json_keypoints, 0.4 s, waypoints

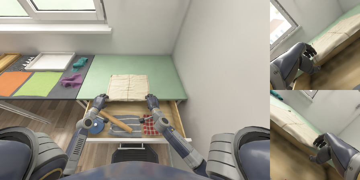R 439 -97 802, 54 10 -84, 83 14 55, 44, tips 15 17 124, 21 76 126, 4 77 126, -13 77 121, -28 79 109. L 440 223 803, 53 -10 -84, -83 15 -54, 44, tips 15 -18 124, 21 -77 125, 4 -76 125, -13 -77 122, -27 -79 110. Base. Head 0 54. Camera 104 0 1426, 58 0 -81, 0 -100 0
{"right": {"points": [374.8, -108.6, 902.7, 412.7, -101.5, 784.6, 465.9, -92.4, 819.8], "thumb": [14.9, 17.3, 124.5], "index": [20.8, 76.5, 125.5], "middle": [3.6, 76.8, 125.5], "ring": [-12.6, 76.6, 121.4], "little": [-27.6, 78.9, 109.5]}, "left": {"points": [376.2, 234.7, 904.0, 413.8, 227.3, 785.9, 466.5, 217.8, 820.5], "thumb": [14.5, -17.8, 124.3], "index": [20.9, -76.6, 125.0], "middle": [3.9, -76.4, 125.3], "ring": [-12.6, -76.9, 121.8], "little": [-27.4, -78.8, 109.6]}, "base": [0.0, 0.0, 0.000], "head": [0.000, 0.948]}

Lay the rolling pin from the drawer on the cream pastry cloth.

{"right": {"points": [373.3, -108.2, 904.7, 410.7, -101.2, 786.3, 465.0, -91.9, 822.2], "thumb": [15.1, 16.8, 124.5], "index": [20.8, 77.5, 125.5], "middle": [3.6, 77.8, 125.5], "ring": [-12.6, 78.6, 121.4], "little": [-27.4, 79.3, 109.4]}, "left": {"points": [374.0, 233.4, 909.0, 409.4, 225.8, 789.9, 464.2, 215.5, 825.2], "thumb": [14.5, -15.8, 124.3], "index": [20.9, -77.6, 125.0], "middle": [3.9, -76.7, 125.2], "ring": [-12.6, -77.9, 121.8], "little": [-27.3, -79.0, 109.6]}, "base": [-0.1, 0.0, 0.000]}
